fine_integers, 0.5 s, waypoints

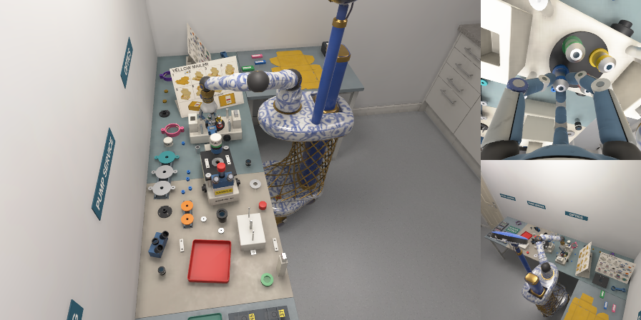R 499 10 925, 0 0 -100, -99 16 0, 18, tips 0 -17 146, 15 8 146, -15 9 146. Base. Camera 507 1347 2093, -9 -66 -75, -99 13 0
49866,969,92452,20360,-23896,28,1848,0,-1720,14550,1494,821,14580,-1511,875,14589,0,0,0

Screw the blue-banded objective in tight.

49893,1000,92529,13601,-28309,20,2269,0,-1932,14570,1728,942,14624,-1773,1052,14620,-1,13,1
